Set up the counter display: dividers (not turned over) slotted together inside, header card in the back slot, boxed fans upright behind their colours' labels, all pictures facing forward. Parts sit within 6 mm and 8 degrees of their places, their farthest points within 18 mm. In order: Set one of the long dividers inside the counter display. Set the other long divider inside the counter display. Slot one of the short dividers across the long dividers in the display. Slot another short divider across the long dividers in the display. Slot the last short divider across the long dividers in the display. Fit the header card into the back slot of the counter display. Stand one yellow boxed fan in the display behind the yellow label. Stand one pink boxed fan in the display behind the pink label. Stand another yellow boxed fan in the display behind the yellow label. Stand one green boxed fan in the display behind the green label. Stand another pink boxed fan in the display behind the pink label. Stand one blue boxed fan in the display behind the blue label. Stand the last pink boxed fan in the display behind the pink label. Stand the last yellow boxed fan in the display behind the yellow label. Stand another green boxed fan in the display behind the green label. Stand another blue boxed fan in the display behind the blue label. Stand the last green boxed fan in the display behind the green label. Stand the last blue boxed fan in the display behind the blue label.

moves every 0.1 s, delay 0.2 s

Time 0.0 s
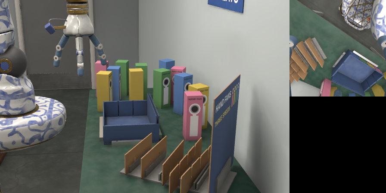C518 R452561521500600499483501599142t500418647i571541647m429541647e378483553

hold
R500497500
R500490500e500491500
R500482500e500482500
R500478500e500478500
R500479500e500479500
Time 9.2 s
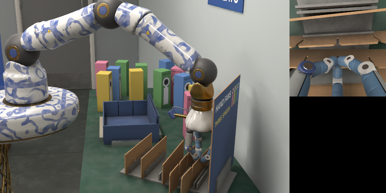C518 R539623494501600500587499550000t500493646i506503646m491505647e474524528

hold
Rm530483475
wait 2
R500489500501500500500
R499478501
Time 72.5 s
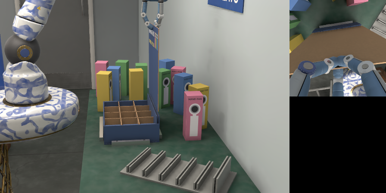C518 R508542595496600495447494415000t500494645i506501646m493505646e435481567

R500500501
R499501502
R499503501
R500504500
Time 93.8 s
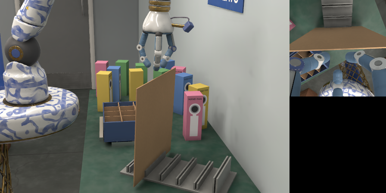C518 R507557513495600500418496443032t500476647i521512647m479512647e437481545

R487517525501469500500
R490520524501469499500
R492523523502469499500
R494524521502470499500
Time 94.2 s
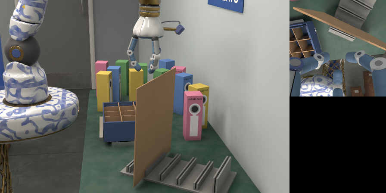C518 R501564524496600500451498413033t500476647i521512647m479512647e429477548

R495525520501470500500
R496525520501469499500
R496526520501469499500
R497526519501470499500
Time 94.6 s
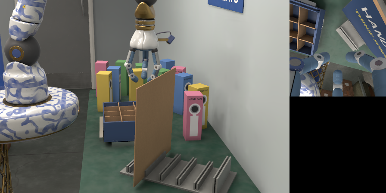C518 R498575534497600500496500400033t500476647i521512647m479512647e428476549

R497526519501470499500
R497527519501469499500
R497528519501469499500
R497529519501470499500
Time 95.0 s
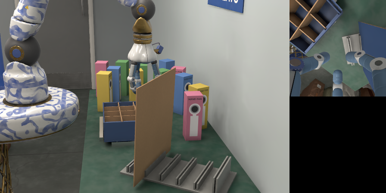C518 R497586542498600500541501409033t500476647i521512647m479512647e430477550

R497530519500470499500
R498532519500470499500
R498534518500471499500
R498532513501479499500
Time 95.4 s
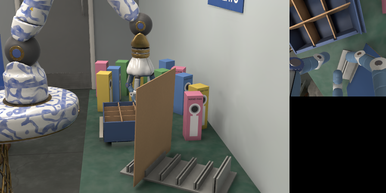C518 R496600551499600500577501436033t500476647i521512647m479512647e436480550

R498527507501489499500
R499516502500496500500
hold
R500500500
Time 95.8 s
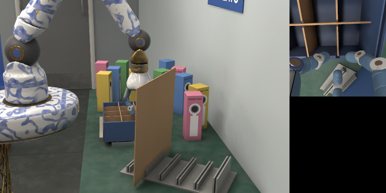C518 R495612556500600501591500459033t500476647i521512647m479512647e445485550

hold
R500500500
R500504500
R500509500
R500512500
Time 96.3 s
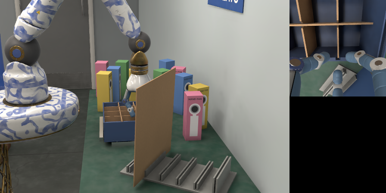C518 R495613556500600500591500459033t500476647i521512647m479512647e446485551

R500513500
R500510500
R500507500
hold
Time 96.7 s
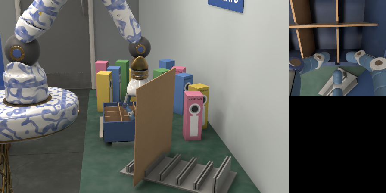C518 R495618556500600500591500459033t500476647i521512647m479512647e449488551

hold
hold
Rt500505500i496498500m505497500
hold
Rt500505500i496498500m505497500
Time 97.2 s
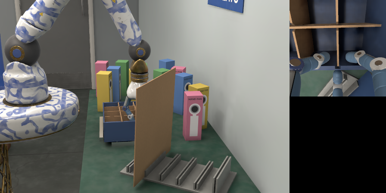C518 R495620556500600500591500459033t500476647i521512647m479512647e451489551

Rt500505500i496497500m505497500
Rt500505500i496497500m505497500
Rt500505500i495497500m505497500
Rt500505500i495498500m505497500
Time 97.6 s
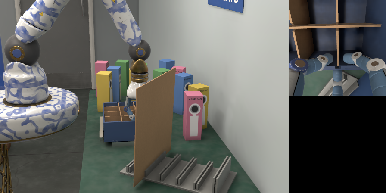C518 R495620556500600500591500459019t500483647i516509647m485509647e451489551

Rt500501500i495498500m501500500
Ri494497500m500500499
Ri494497499
Ri493496499
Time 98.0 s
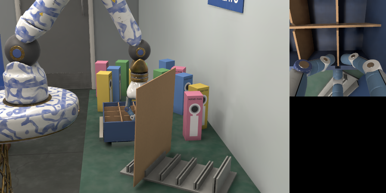C518 R495619556500600500591500459013t500485647i513507648m487508648e451489551

Ri493496498
Rt500503499i495498497m504499498
Rt500507497i491496494m510496495
Rt500510495i487493491m515493492
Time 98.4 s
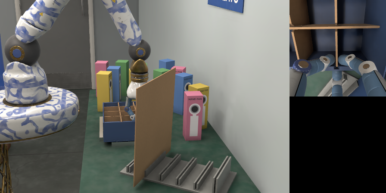C518 R495620556500600500591500459011t500486647i509504648m485507647e451489551

hold
Rt500505497i490496494m512495494
Rm511495495
hold
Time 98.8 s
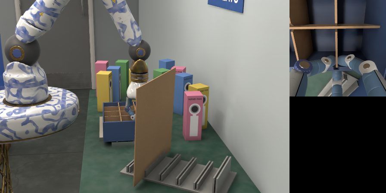C518 R495620556500600500591500459007t500489645i508503646m486506646e451489551

hold
R501499501
R502498501
R501498502
R500499503
R499500505
R498500505
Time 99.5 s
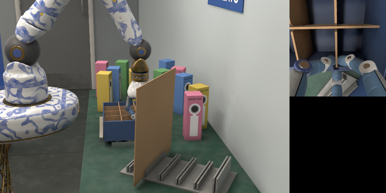C518 R496619556500600500591500459007t500489645i508503646m486506647e451489551

R499499505
R499499505
R499499504
R500499503
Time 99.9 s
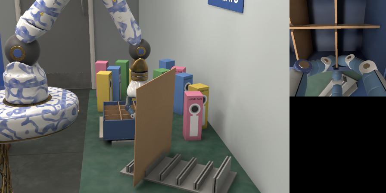C518 R495619559500600500591500459007t500489645i508503646m486506647e450488552

R500499502
R500500501i489497495m512495495
hold
hold
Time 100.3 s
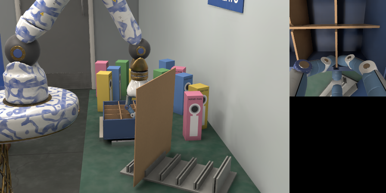C518 R495619560500600500591500459007t500489645i508503646m486506647e450488553

R500501500
R500503499
R500504499
R500504499
R500504499
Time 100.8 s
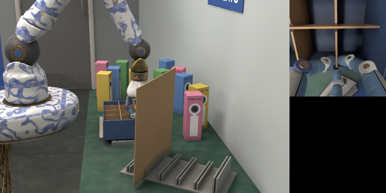C518 R495620560500600500591500459007t500489645i508503647m486506647e451489553

R500504498e503502495
R500504498
R500505498
R500504499i488498494m513495493
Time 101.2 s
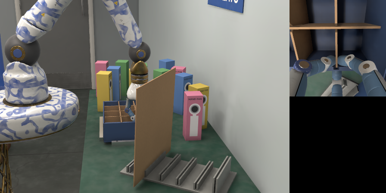C518 R495622559500600500591500459007t500489645i508503647m486506647e452490552

R500503499
hold
hold
hold
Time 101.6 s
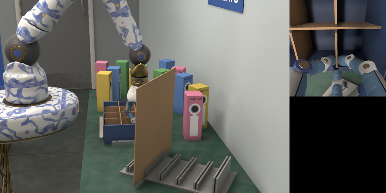C518 R495624559500600501591500459007t500489645i508503647m487506647e454491552

hold
Rt500504499i492498496m509496496
Rt500501500i497499499m503499499
Rt500499500i501500500m499500500
Ri501501500m499501500
Rt500498499i501501499m499501499
Rt500497500i502502500m498501500
Rt500493500i506505500m496503500
Rt500492501i510508500m496503500
Rt500495501i507506500m498503500
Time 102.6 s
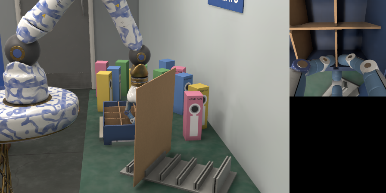C518 R495624559500600501591500459012t500486645i510504646m484507647e454491552

hold
hold
hold
R500489500
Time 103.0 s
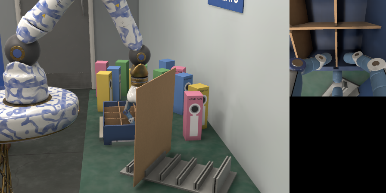C518 R495624559500600500591500459026t500479647i518511647m481511647e454491552

R500477499500499500500
R500464496500497500500
R501456492500495500500
R502454484500491501500
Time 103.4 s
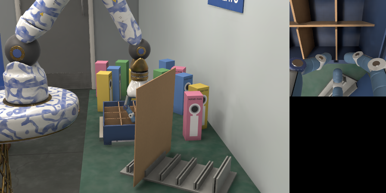C518 R495617558500600500592500460027t500479647i519511647m481511647e450488551

R503454478500487501500
R505455473501484501500
R505457472501483501500
R505459470500482501500
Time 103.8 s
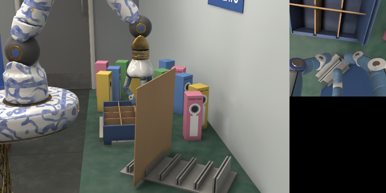C518 R496597551500600501597500475027t500479647i519511647m481511647e437480548

R505460470500482501500
R505462470500482501500
R506463470500482501500
R507465469500482501500
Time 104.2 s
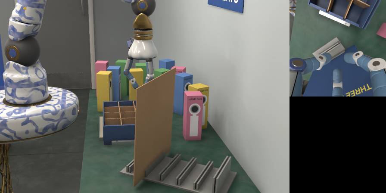C518 R498579538499600501600501501027t500479647i519511647m481511647e429477545

R508467469500482500500
R510471468501482500500
R512475467501482501500
R514481466500483501500
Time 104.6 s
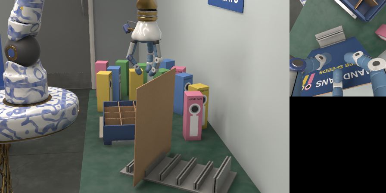C518 R501564525499600502596501528027t500479647i519511647m481511647e426476542

R515488468500484501500
R511501476500488500500
R507513485500493500500
R503511494
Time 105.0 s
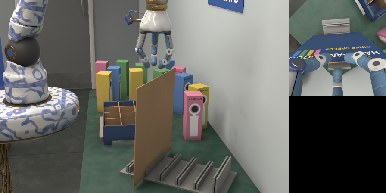C518 R507557511497600502586501551027t500479647i519511647m481511647e432480536

R501504499499499500500
hold
hold
R501505500500500499500
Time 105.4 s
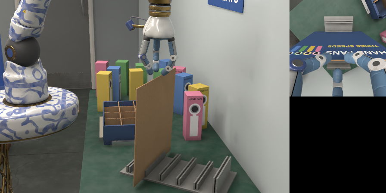C518 R508561508497600502584502555027t500479647i519511647m481511647e435481533

R501509499
R500511499
R500511500
R500509500
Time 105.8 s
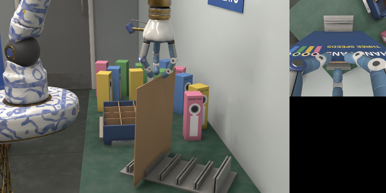C518 R508563508498600502584501555027t500479647i519511647m481511647e435481533

R500506500
R500503500
hold
R500500500
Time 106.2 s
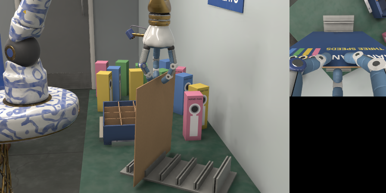C518 R508567508497600502584501555027t500479647i519511647m481511647e436482533

hold
Rt500503500i497499500m504498500
Rt500505500i496497500m505497500
Rt500505500i496497500m506497499
Rt500505500i495497500m506497499
Rt500505500i495497500m505497500
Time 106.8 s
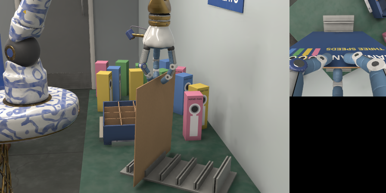C518 R508567508498600502584501555022t500481647i517510647m484509647e436482533

Rt500505500i495497500m504497500
Rt500505500i495497500m504497500
Rt500505500i495497500m505497500
Rt500500499i495497500m501500500
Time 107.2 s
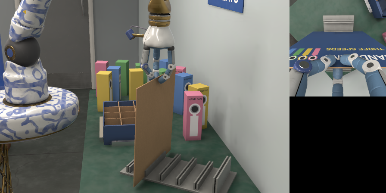C518 R508567508498600502584501555009t500488647i511506647m490506647e436482533

Rt500502499i497499499m503498499
Rt500511495i487494492m514492491
Rt500520489i477488482m525486481
Rt500524484i471485475m531482473
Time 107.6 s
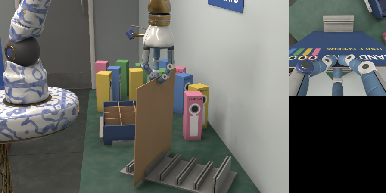C518 R508567508498600502584501555005t500489647i508504648m490505648e436482533

Rt500522485i473485477
hold
Rt500521486
hold
R500498500
R500489500
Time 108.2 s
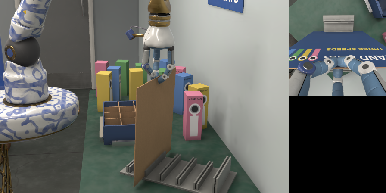C518 R508567508498600502584501555000t500493645i506503646m492505647e436482533

R500479500501499501500i473487478m530481474
R500466502
R500458507500499501500
R499459520500496500500
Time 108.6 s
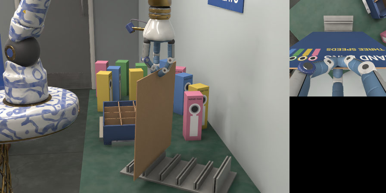C518 R508561508497600502583501555000t500493645i506503646m492505647e435482533

R499464534500493499500i473485476
R499472543499492499500
R499479547499491500500
R499483549500490500500
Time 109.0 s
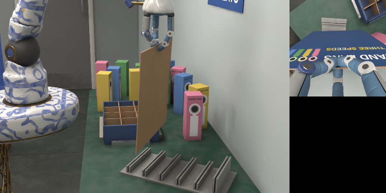C518 R508544519498600501579501561000t500493645i506502645m492505647e431479537

R498485550500490500500
R498487551500491500500
R499488551500491499500
R499490551500490499500
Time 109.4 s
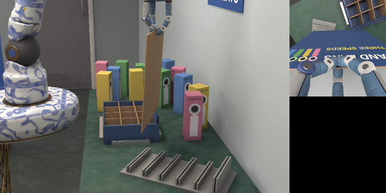C518 R507537540498600500570502572000t500493645i506502645m492505647e427476544

R499491551500490500500
R499492552499490500500t499520487
R499494552499490499500
R499496552500490499500
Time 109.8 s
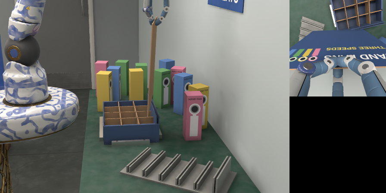C518 R507532563499600498559502581000t500493645i506502645m492505647e427476549

R499498551500491500500e513505508
R499505548500491500500
R499511541500492500500
R499516526500495500500
